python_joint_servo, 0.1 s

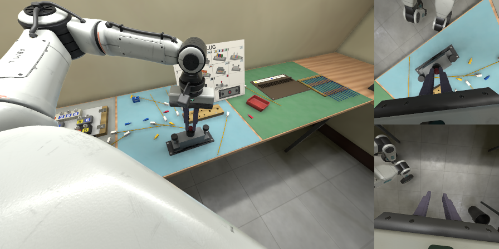R joints 99 86 -88 115 -85 100 -19, 360 -421 147, 0 0 -100, 74 -67 0, 38. L joints 106 47 -105 116 99 -83 -87, 403 188 111, 1 0 -100, -43 90 0, 16. Torso joints 283. Base. Head 31 50. Camera 136 40 486, 55 34 -76, 52 -85 0
right.servo_j([1.733, 1.495, -1.539, 2.002, -1.480, 1.740, -0.324])
right.gripper.move(0.038)
left.servo_j([1.856, 0.820, -1.828, 2.026, 1.720, -1.444, -1.521])
left.gripper.move(0.016)
torso.move(0.283)
base.move(0.000, 0.000, 0.000)
head.move(0.549, 0.870)

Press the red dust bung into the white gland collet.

right.servo_j([1.730, 1.492, -1.542, 2.000, -1.482, 1.736, -0.324])
left.servo_j([1.851, 0.814, -1.862, 2.025, 1.703, -1.410, -1.521])
left.gripper.move(0.000)
torso.move(0.284)
head.move(0.547, 0.870)
